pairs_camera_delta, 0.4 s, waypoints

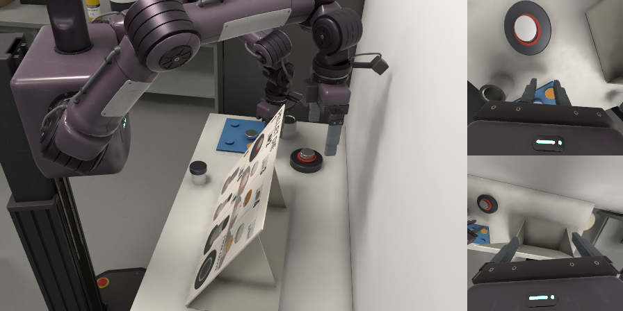R 176 -47 903, -1 80 60, 12 60 -79, 110. L 117 -58 1330, -1 80 61, -72 41 -56, 34. Base. Camera 830, 0 -80 -60

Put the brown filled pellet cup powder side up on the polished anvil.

R: position x=-1 y=-1 z=+0 | L: position x=-18 y=-4 z=+7 rotation rx=+0.0 ry=+0.1 rz=-0.1 grip=+20 | base forward=+0 left=+0 turn_left=+0.0
